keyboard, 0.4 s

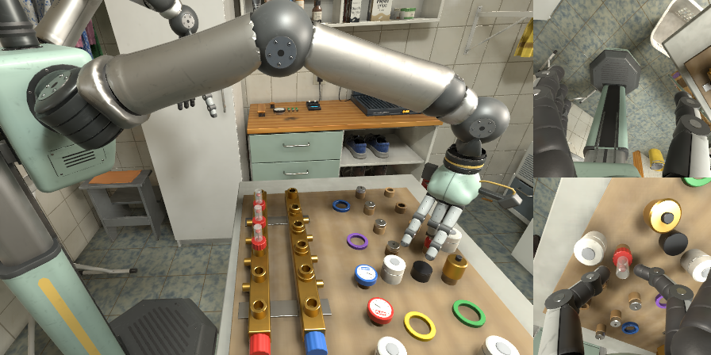R 343 401 432, 0 100 1, -76 1 -66, 28, tips 0 -24 145, 23 103 129, 0 22 147, -23 102 129. L -222 243 834, 0 100 0, 72 0 -70, 126, tips 0 76 145, 23 -74 147, 0 -74 147, -23 -74 147. Base. Camera 482, -2 52 85, 100 4 0

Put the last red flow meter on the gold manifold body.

R> x10 thumb 0 4 -1 middle 0 -6 0
